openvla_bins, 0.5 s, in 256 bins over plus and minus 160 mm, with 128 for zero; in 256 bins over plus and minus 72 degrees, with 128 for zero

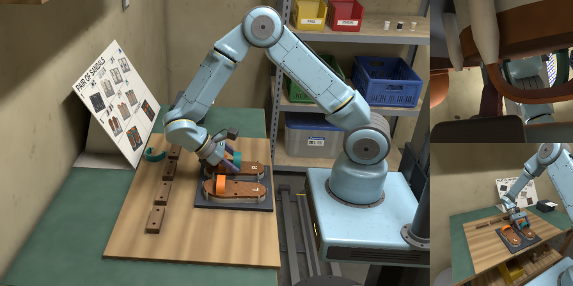R 54 70 1156, 76 58 29, 8 -52 85, 66. Camera 718, 2 -86 -52

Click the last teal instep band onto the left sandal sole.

125 76 99 129 127 130 233
